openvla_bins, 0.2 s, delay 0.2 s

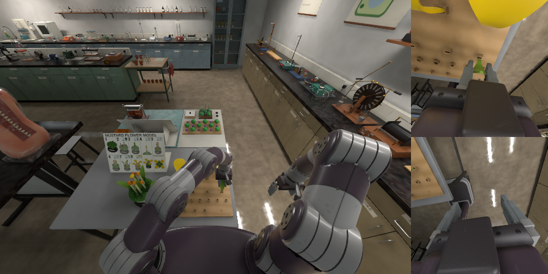R 373 273 678, 0 71 70, 100 0 0, 94. L 106 297 864, 0 82 57, 100 0 0, 29. Base. Camera 900, 0 -71 -70

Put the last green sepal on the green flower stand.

128 128 128 128 128 128 255 99 113 105 127 93 93 0 128 128 128
